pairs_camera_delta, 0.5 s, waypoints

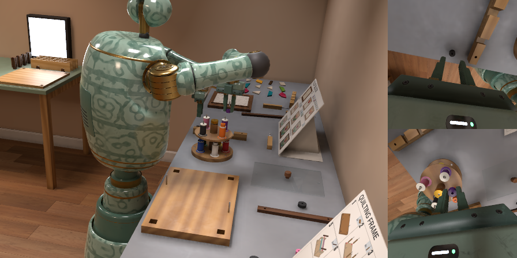R 147 -86 1740, -6 93 37, 93 19 -32, 19. L 29 -78 2037, -7 92 38, -19 36 -91, 33. Base. Camera 778, 6 -92 -38

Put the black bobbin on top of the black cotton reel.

R: position x=-3 y=-10 z=+26 rotation rx=+0.6 ry=-0.1 rz=-0.3 grip=-5 | L: position x=+0 y=+0 z=+0 | base forward=+0 left=+0 turn_left=+0.0
